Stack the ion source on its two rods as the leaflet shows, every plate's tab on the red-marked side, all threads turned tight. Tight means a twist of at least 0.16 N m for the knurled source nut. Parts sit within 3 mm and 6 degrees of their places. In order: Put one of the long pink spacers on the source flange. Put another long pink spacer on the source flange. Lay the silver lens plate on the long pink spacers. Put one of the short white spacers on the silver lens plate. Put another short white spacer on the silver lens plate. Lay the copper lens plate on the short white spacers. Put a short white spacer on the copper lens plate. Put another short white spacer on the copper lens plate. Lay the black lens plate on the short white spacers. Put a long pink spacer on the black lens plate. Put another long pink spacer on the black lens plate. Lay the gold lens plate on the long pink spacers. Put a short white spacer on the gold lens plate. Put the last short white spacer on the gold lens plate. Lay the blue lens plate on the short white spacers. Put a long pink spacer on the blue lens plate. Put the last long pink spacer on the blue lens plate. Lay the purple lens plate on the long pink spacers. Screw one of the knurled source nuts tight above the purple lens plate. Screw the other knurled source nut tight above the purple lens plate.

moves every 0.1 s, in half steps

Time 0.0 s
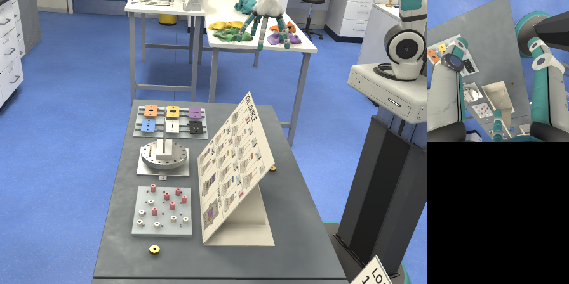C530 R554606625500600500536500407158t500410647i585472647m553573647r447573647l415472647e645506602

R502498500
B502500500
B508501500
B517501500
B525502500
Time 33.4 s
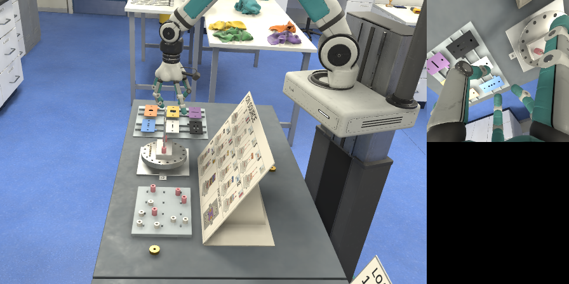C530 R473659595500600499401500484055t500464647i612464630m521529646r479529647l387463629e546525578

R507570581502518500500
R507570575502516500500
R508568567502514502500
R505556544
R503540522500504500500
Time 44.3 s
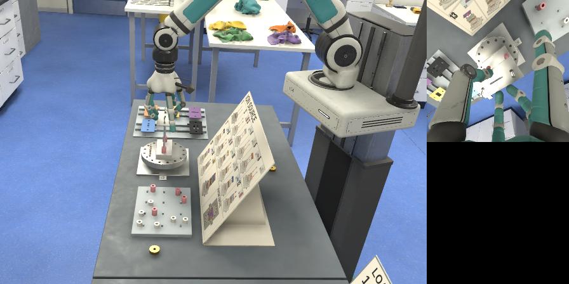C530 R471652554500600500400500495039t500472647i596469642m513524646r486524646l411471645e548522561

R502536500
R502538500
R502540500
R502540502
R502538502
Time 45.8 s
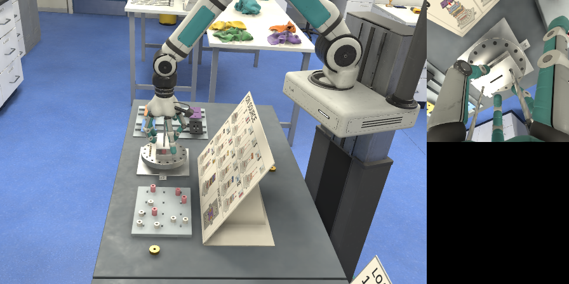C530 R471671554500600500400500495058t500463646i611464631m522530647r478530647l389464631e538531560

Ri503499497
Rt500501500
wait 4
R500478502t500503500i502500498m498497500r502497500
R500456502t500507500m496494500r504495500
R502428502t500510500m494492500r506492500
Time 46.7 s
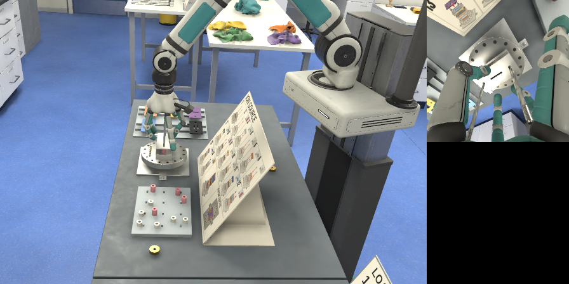C530 R471667554500600500400500495052t500466646i611464631m520528647r480528647l387463629e540529561

R504410500t500511500i502499498m493491500r507491500
R502402500t500511500m493490500r507490500
R502408498t500504498i502499498m497496498r502497498l501500501
R501430490t500501500m499499500r501499500l500500499
R501454476500504500500t500502500m498498500r501498500l500500499
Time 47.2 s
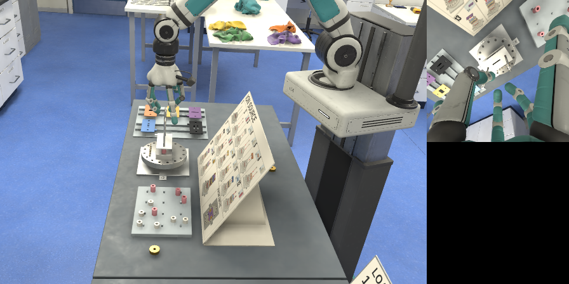C530 R471644553499600500400499495029t500478645i611464631m513518646r486518646l388463630e552519561

R503482446500512500500t500502500m498498500r501498500l500501500
R507502420500518500500t500508496i499500501m495493496r505493496l502501502
R508518406500524498500t500501500i501500498m499498500r501499500l499500500
R506526402498528500500t500502499i501500499m498497499r502498499l501500501
R506532402498528500500t500505498i499501501m497495498r503496498l504501504
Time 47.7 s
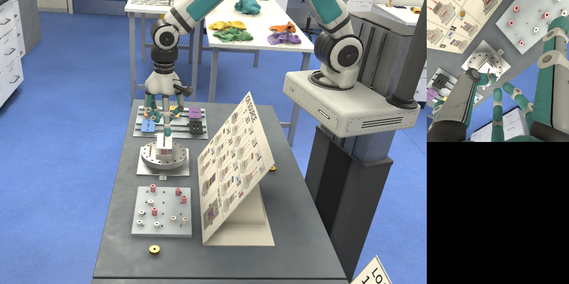C530 R472645532500600501401500513021t500482645i610464632m511514646r489515645l387464629e551521553

R508536404498528500500t500498502i503499497m501501501r500501501l500499500
R508540406498528500500t500501500i502499498m499499500r501499500l500499500
R508540406500528502500t500495503i504498496m503504503r498503503l498499498
R508542408500528502500m502503501
R508544408498528500500l499500499
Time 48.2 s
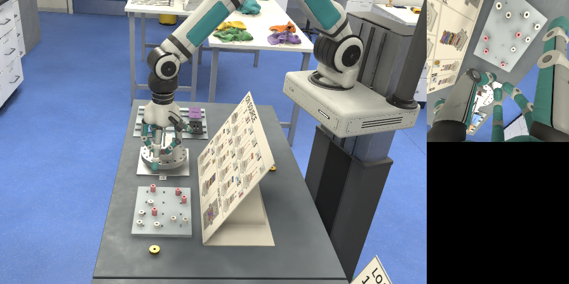C530 R474656506500600501408499539021t500481646i611464631m511515646r489515646l388463630e546529540

R505546410498528500500
R505546410498528502500l499500499
R505548410498528502500l498500498
R507548412498528500500
R507548420498524500500l497499497
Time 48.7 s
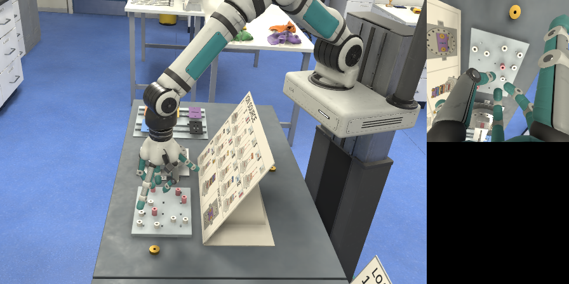C530 R476670481500600501421500562023t500480647i611464631m512516646r489516647l389464631e541543525

R504546430498516502500
R503540454498508502500
R503530478
R502516496
R502506502
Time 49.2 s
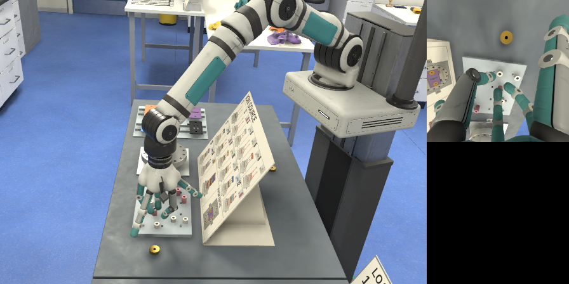C530 R476679469500600500427500568023t500480647i611463631m512516646r489516647l388464630e539552518

hold
R502500502500500500500
hold
hold
hold
R500496504
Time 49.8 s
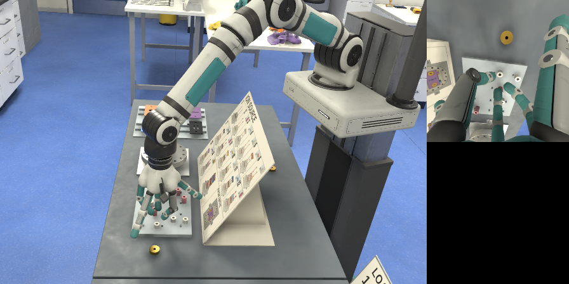C530 R476680469500600500427500568023t500480647i611463631m512516646r489516647l388464630e539552518

hold
R500496504
R500496504
hold
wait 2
R498508502500502500500
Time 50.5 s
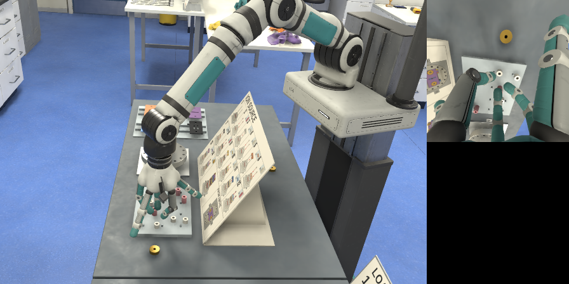C530 R476680470500600500427500568023t500480647i611463631m512516646r489516647l388464630e539552518

R496522504500504500500
R496532504500504500500
R498536502500504500500
R500532502
R500522502
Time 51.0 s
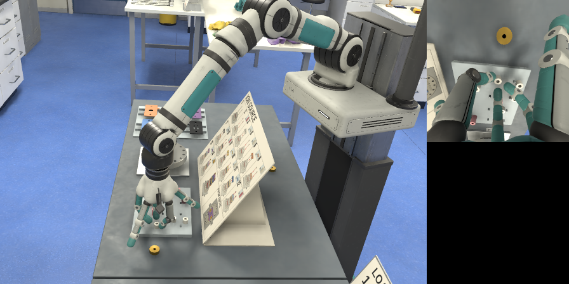C530 R475688470500600501429500570023t500480647i611463631m512516646r489516647l388464630e537559517

R500510502
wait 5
R502498502
hold
hold
R502498502t500504500m498498500r503497500l499500499
Rt500505500m497496500r503495500
